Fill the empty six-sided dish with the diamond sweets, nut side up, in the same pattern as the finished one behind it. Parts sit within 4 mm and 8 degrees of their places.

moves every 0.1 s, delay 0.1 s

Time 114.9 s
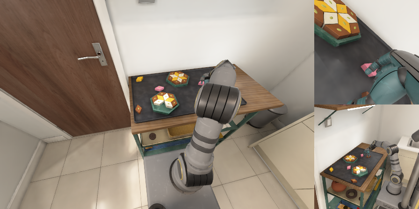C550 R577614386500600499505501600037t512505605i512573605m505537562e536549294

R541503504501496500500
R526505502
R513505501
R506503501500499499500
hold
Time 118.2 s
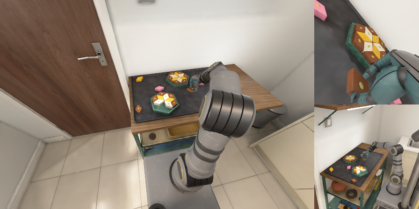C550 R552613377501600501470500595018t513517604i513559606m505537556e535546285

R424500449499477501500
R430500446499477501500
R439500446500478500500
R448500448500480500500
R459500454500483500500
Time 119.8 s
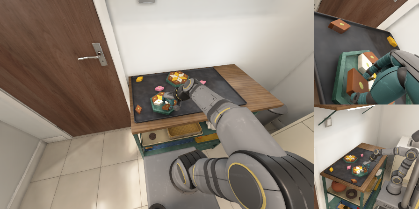C550 R514615345500600500432500573018t513518604i513559606m505537556e540546254

R500508502
R501508502
R501508503
R501508503
R501509502
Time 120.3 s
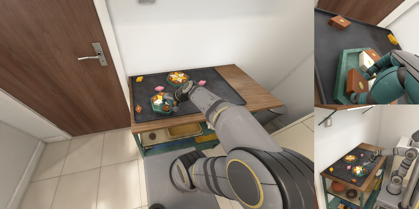C550 R514618346500600500433500574018t513518604i513559606m505537556e540546255

R500509502
R500508501
R500505500
R501502499
hold
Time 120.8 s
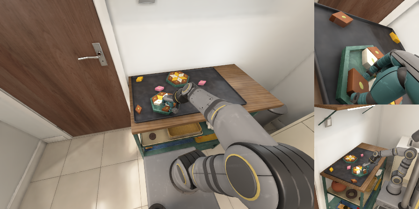C550 R514621346500600500433500574018t513518604i513559606m505537556e540545256

hold
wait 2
Rt501503500i500497499
R500500501499500501500t500499500i500499500
Ri500501500
Rt500498500i500502500
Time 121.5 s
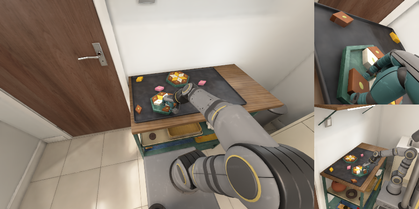C550 R514621346500600500433500574019t513517605i513559606m505537556e540545256

Rt500498500i500503500
R500499501t500497500i500503500
R500495501t500495500i500506500m500500502
R500489501501499499500t500498500m500500504
R494482502501497499500m500500505
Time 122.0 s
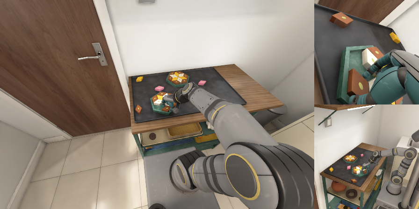C550 R514620346499600499433500574026t513512605i513564606m505537557e540545257

R486478504501494499500m500500504
R471482506500488500500
R456489509500481500500
R440495509500476500500m500500501
R431499507500472500500
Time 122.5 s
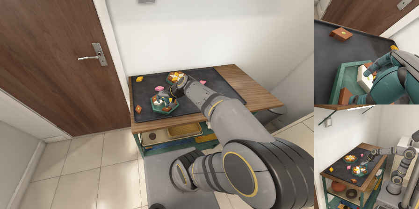C550 R506614348500600500424500564027t513512605i513567606m505537562e539545258

R428500502500472500500
R430500498500473500500
R439500495500477501500i500499500
R450501494500481501500
R465503495500487501500
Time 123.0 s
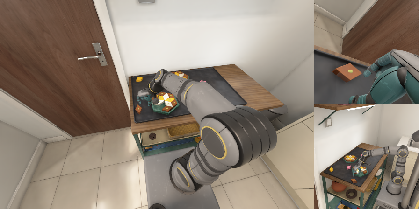C550 R480614348501600500406501535027t513512605i513566606m505537562e533544271

R479505496500492501500
R489505498
hold
hold
hold
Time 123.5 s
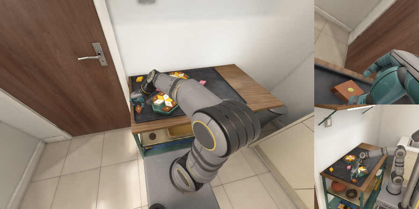C550 R473615347500600500403500526026t513512605i513566606m505537562e530544276

hold
R501506501
R501513501
R501518501
R501520500
R501517500
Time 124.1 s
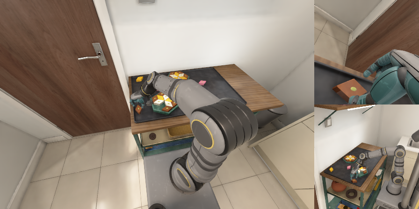C550 R473618347500600500403500526026t513512605i513566606m505537562e529544277

R501514500
hold
hold
hold
R501502501500500499500
